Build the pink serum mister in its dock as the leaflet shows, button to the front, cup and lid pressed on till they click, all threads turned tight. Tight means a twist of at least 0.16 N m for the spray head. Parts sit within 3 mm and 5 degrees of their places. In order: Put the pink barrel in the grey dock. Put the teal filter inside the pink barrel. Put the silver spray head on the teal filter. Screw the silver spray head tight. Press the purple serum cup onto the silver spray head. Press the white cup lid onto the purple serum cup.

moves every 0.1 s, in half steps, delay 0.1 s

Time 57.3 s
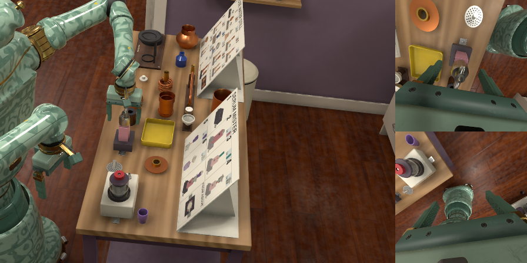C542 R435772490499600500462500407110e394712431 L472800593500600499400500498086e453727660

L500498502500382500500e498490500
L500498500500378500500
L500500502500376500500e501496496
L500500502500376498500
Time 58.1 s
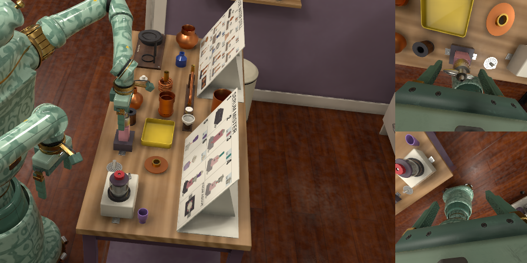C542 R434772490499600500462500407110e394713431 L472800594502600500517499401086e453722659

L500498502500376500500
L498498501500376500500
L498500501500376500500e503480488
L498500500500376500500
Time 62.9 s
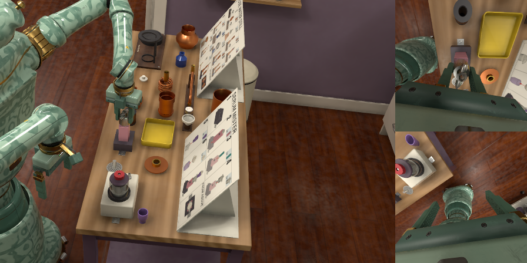C542 R435772490499600500462500407110e394712431 L472801594503600501589498454036e454719658

L496498499501624504500
L498498500501624502500e498516508
L497498497501624502500
L497498497500624502500
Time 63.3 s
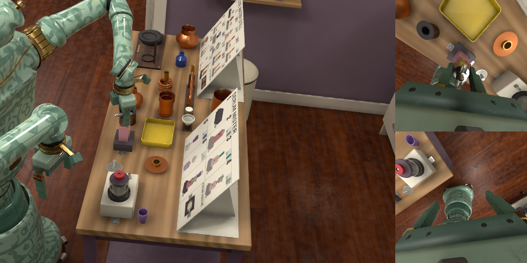C542 R435772490499600500462500407110e394713431 L472801594503600500509500400036e453723659

L497498497500624502500e498516508
L496498499500624502500
L497498497500624502500
L499498498500624502500e501512502
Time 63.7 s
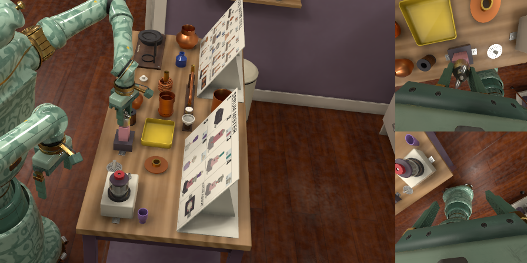C542 R435772490499600500462500407110e394713431 L472801594502600499429501430036e453725660

L497498497500624502500
L496498499500618502500
L496498499500580502500
L496498499499532504500
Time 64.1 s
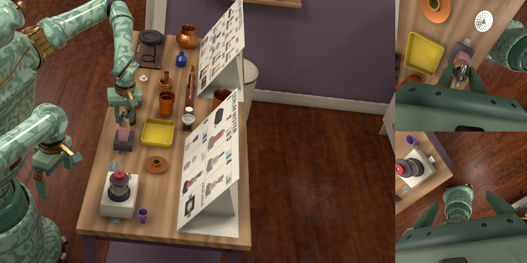C542 R435772490499600500462500407110e394712431 L472801594501600500400501500036e453727660

hold
hold
L494498499498498501540
L494498499498498501540
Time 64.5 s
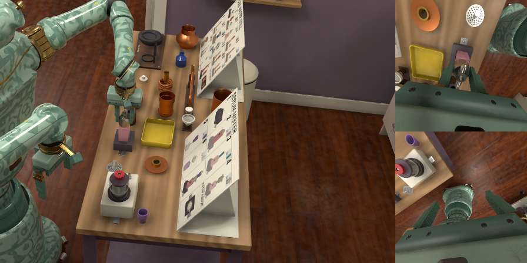C542 R435772490499600500462500407110e394712431 L472801594501600500400501503038e453727660

L496498499500500502540
L500498500500500502517
L500500500
hold
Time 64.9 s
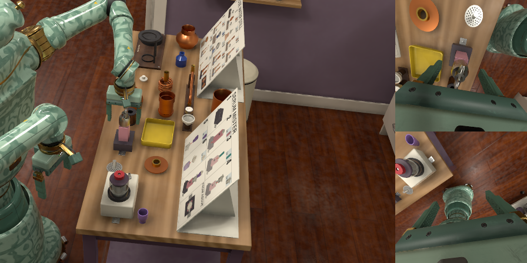C542 R435772490499600500462500407110e394712431 L472801593500600499400500503087e453727660

L498500500500494500500
L500498500500456500500e500500500
L500498502500412500500
L500500502500388500500e497494503
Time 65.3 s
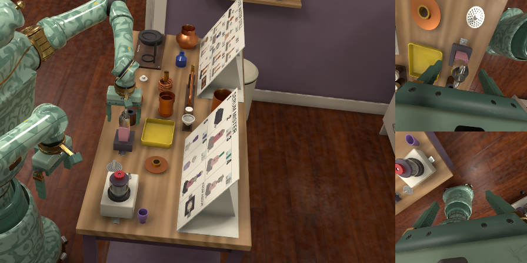C542 R435772490499600500462500407110e394712431 L472801594500600499404500472087e453726660

L500500502500382500500
L498498501500382500500e498492500
L498498501500382498500
L498500501502384500500e503490495
